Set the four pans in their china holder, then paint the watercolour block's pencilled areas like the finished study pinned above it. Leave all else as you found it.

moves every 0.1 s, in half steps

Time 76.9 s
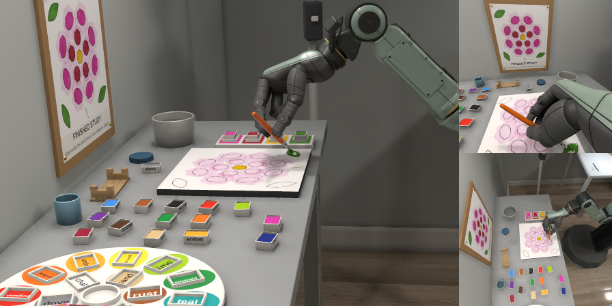C517 R516584566468582453418500557005t519542649i531566650m508568649r486552568e628594573

R497500480
R492500494
R491500512
R493500522
R495500524
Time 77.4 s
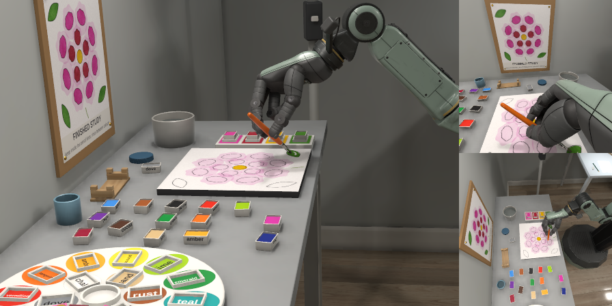C517 R515584566468582453418500557005t519542649i531566650m508568649r486552568e627593573

R501492518
R506482510
R506482504
R504486500t504518494
R500492500
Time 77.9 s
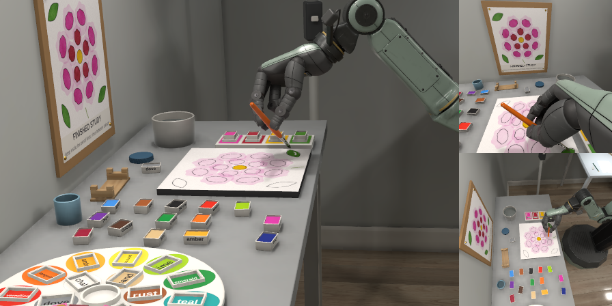C517 R516581569468582453418500557005t519542649i531566650m508568650r486552568e625593574

hold
hold
hold
R495480480502500498500
R488464457504500496500
